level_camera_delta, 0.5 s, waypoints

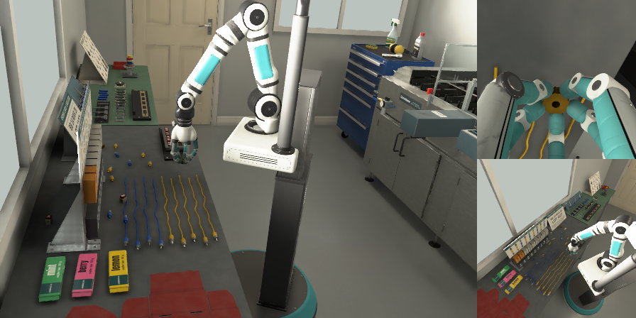R -159 805 1678, 1 100 -1, 91 -1 -41, 23, tips 0 -20 146, 19 -6 146, 11 16 145, -11 16 146, -19 -6 146. Base. Camera 883, 4 42 90, 100 -8 0

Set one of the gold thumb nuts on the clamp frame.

R462507633501501501485t500505497i491502495m496495497r504494497l508502496 B500500500
